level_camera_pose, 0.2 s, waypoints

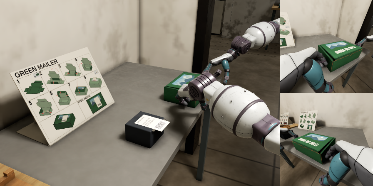R 425 548 1364, -13 82 -55, -97 1 25, 69, tips 22 13 153, 30 103 154, 6 103 154. L 254 551 1086, 40 82 41, 70 1 -71, 70, tips 21 -13 153, 30 -103 155, 6 -104 154. Base. Camera 596, 0 42 91, 100 0 0
R606637591487582445403501525069t500500500i500500500m500500500 L564638521540582541570501429070t500500500i500500500m500500500 B500500500

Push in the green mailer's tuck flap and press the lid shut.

R606637590487582445403501525070m500500501 L564638523540582541570501429071t501500500m499500500
